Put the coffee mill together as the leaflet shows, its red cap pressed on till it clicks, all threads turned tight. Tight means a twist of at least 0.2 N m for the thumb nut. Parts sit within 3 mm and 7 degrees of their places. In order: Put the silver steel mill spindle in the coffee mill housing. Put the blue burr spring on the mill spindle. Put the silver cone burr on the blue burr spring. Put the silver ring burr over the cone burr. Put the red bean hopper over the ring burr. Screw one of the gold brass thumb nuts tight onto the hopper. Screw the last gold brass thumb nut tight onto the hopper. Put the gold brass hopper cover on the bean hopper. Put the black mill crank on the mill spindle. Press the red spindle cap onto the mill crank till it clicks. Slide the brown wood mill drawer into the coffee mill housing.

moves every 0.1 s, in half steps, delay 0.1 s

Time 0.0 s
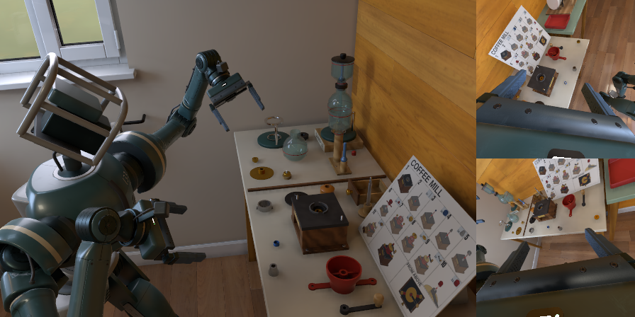C530 R467647427566555551535537414110e417674352 L497635537547565440412540474110e441662598

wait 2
L504498500499500498500
L513496499500498494500
L521494498499496487500
L527492498500496483500
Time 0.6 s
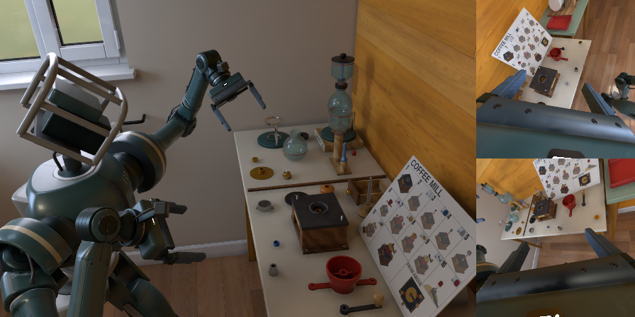C530 R467647427566555551535537414110e417674352 L499635536549563440413542473110e441662598

L536486498499494477500
L542482498501494471500e504510499
L547478498502492467500e506514498
L552472501504492462500e509510494
